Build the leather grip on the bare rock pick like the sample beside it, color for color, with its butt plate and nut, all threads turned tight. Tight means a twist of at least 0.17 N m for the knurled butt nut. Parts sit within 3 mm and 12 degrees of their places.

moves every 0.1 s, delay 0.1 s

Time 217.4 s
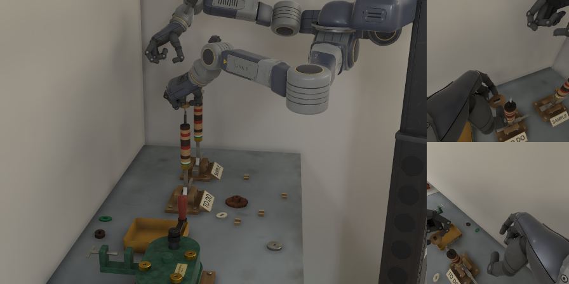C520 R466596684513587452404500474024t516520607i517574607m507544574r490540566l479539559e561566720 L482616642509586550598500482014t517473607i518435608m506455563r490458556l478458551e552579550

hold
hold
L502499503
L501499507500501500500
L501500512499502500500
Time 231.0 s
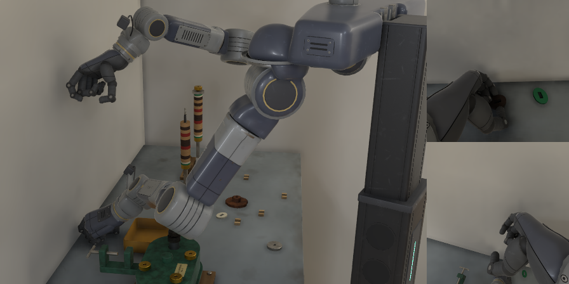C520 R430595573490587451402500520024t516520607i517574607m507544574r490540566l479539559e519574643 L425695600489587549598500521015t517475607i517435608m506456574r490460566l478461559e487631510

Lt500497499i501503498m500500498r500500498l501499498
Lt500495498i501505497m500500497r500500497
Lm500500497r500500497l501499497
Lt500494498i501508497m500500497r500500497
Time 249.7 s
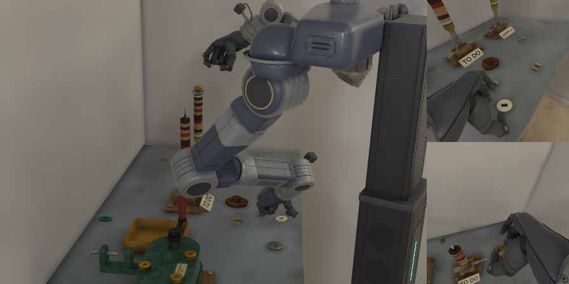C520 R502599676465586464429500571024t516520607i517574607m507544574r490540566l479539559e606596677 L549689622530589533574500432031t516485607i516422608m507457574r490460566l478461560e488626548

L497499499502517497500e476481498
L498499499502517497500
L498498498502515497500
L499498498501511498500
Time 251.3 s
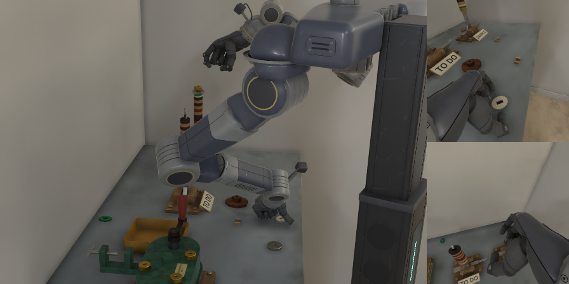C520 R503599676465586464429500571024t516520607i517574607m507544574r490540566l479539559e607596677 L551694623543586526552500415031t516485607i516422608m507457574r490460566l478461560e482620548

L503504501
L502502500
hold
hold
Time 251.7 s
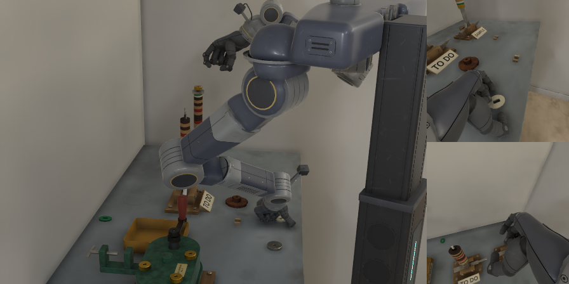C520 R502599676465586464429500571024t516520607i517574607m507544574r490540566l479539559e606596677 L552696624543586526553500415031t516485607i516422608m507457574r490460566l478461560e484622549

Lt500497499i500504499
Lt500496499i500505500
Lt500496499
Lt501495500i501505500
Li501505500
Li501505500
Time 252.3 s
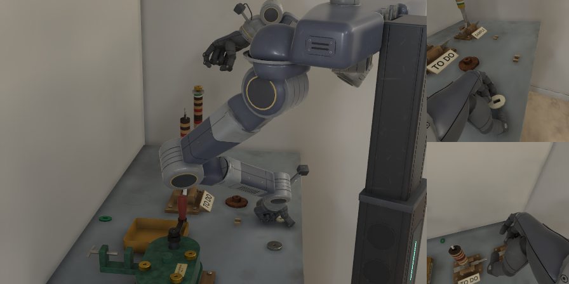C520 R502599676465586464429500571024t516520607i517574607m507544574r490540566l479539559e606596677 L552696624543586526553500415022t516479607i517428608m507457574r490460566l478461560e484622549

Lt500498500i500505500
Li500505500
Lt500497500i500505500
Lt501496500i501505500
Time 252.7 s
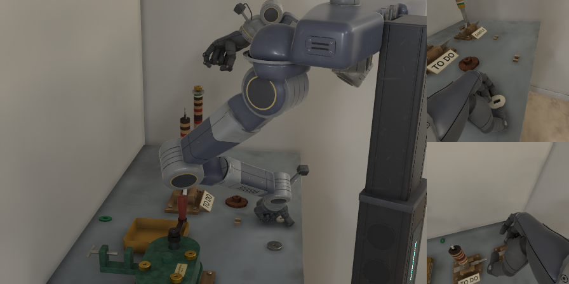C520 R502599676465586464429500571024t516520607i517574607m507544574r490540566l479539559e606596677 L552696624543586526553500415016t517476607i517434608m507457574r490460566l478461560e484622549

Lt501496500i501505500
Lt500500499i500501499
Lt499497498i500503498m500500498r500499498l501500499
Lt500494497i501505497m500500497r500500497l501500497
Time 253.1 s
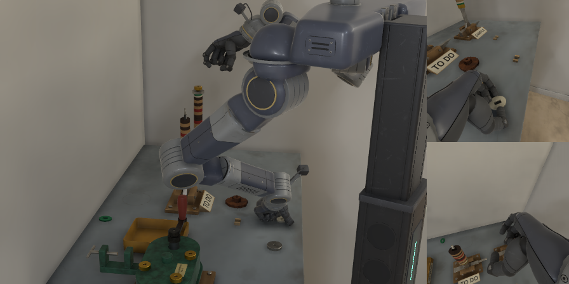C520 R502599676465586464429500571024t516520607i517574607m507544574r490540566l479539559e606596677 L552696624543586526553500415014t517475607i518436608m507457574r490460566l478461560e484622549

Lm500500497
Li501507497m500500497r500500497l501500497
Li501507497m500500497r500500497
Lt499496498m500500497l501500498
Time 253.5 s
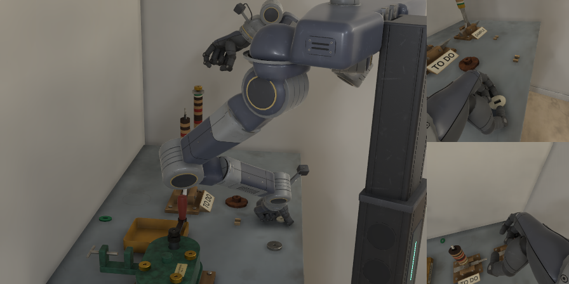C520 R502599676465586464429500571024t516520607i517574607m507544574r490540566l479539559e606596677 L552696624543586526553500415013t518474607i518435608m507457570r491460562l479461556e484622549

Lm500500497r499500497l500500498
L500499498
L500497498m500500497r500499497l500500498
L500493499
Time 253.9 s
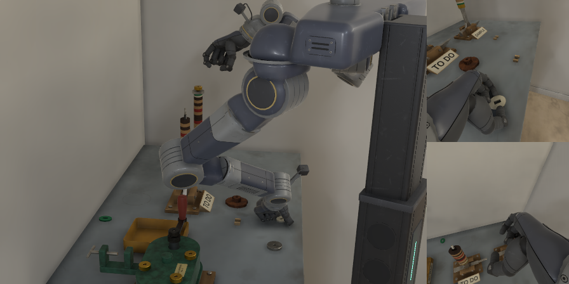C520 R502599676465586464429500571024t516520607i517574607m507544574r490540566l479539559e606596677 L552696624543586526553500415013t517474607i518435608m507457567r490460559l479461554e483622548

L500486500t500498498i501505498m500500497r500499498l500499498
L499480500500499500500t499499498i500504498m500499499r499498499l500499500
L495473501500496501500m500499501r499499500l500498500e491489504
L489467502500493500500r500499501l500499501e490488503
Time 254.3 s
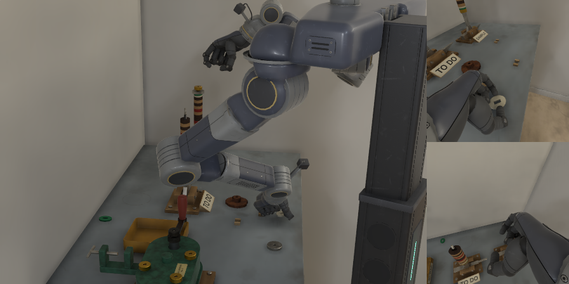C520 R502599676465586464429500571024t516520607i517574607m507544574r490540566l479539559e606596677 L551689624542587527554500416014t517474607i517435608m507456564r490458557l479460552e481619549

L482462504500489500500t500499499m500500502r500500502e490489500
L476459506500485500500e491490498
L472457508501483500500t500498499i501505498e493491499
L470456509501482500500m500500499r500500499e494491501
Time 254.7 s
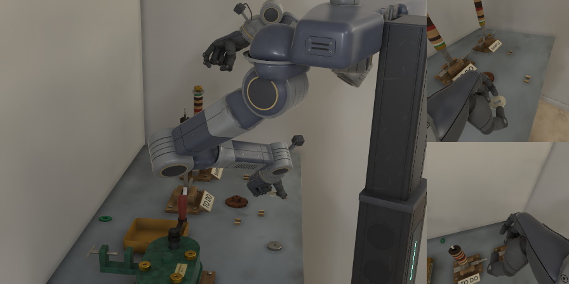C520 R502599676465586464429500571024t516520607i517574607m507544574r490540566l479539559e606596677 L544674627538587533567499425014t517474607i517436608m507456566r490458559l478459553e478615549

L469457508500483500500t500497498i501506498m500500498r500499498l500500499e494491502
L468458508500485500500t500496498e493489503
L466459507500486501500i501507497m500499498r500499498l500499498e492487503
L465459507500487501500t499495497e492486503
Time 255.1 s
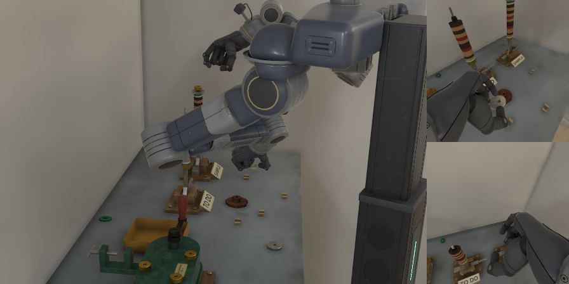C520 R503599676465586464429500571024t516520607i517574607m507544574r490540566l479539559e607596677 L530655631528586542583500445013t517474607i518435608m507456565r490458558l478459552e474611549

L464460508500487500500e491485502
L462463508500488500500t499497498i501507497m500500499e491484501
L460466508500489500500t499499498i501505498e490483498
L458467508500490500500i501504498m500501501r500500501l501501501e490483497
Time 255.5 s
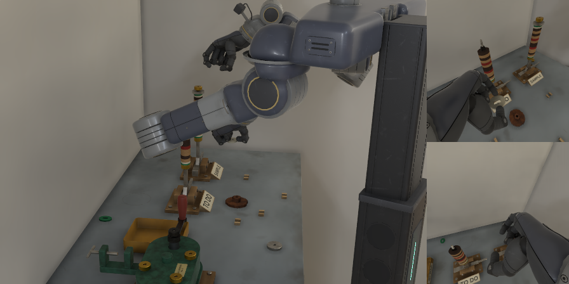C520 R502599676465586464429500571024t516520607i517574607m507544574r490540566l479539559e607596677 L511636636518587546593500464014t517474607i517435608m507455563r490457556l478458551e469603550

L457468508501491501500m500501503r500501502l501501502e490483496
L457470508501491501500t500499499e491483497
L460473508500492500500m500500502r500501502l500500502e493484498
L467477506500494500500e495487499
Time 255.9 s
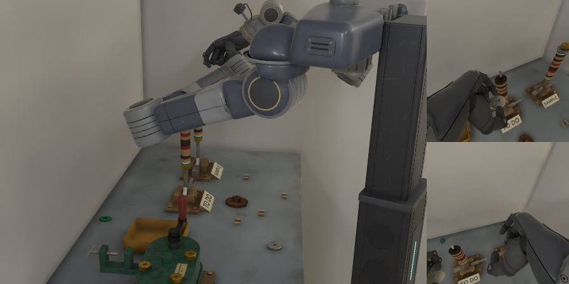C520 R502599676465586464429500571024t516520607i517574607m507544574r490540566l479539559e607596677 L491623640511587549597500477014t517474606i518435608m507456566r490458558l479459553e465595548

L477483504501495501500e497491500
L486490502
L494495500500499500500
L499498498500499500500
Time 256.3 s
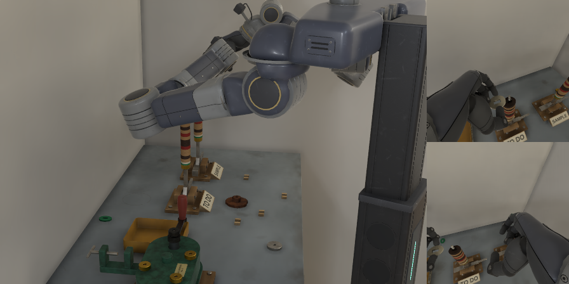C520 R502599676465586464429500571024t516520607i517574607m507544574r490540566l479539559e607596677 L482616643508587549599500483014t517474606i518435608m507456566r490459559l478459554e464592548

hold
hold
hold
hold
hold
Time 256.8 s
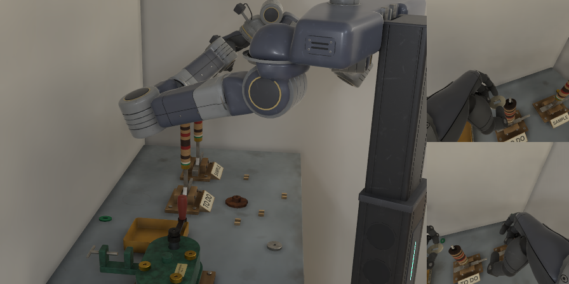C520 R502599676465586464429500571024t516520607i517574607m507544574r490540566l479539559e607596677 L482616642508587549599500484014t517474606i518435608m507456566r490459559l478459554e465592548

L500500498
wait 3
L501500501
L501500505
L500500510500499500500
L500500514
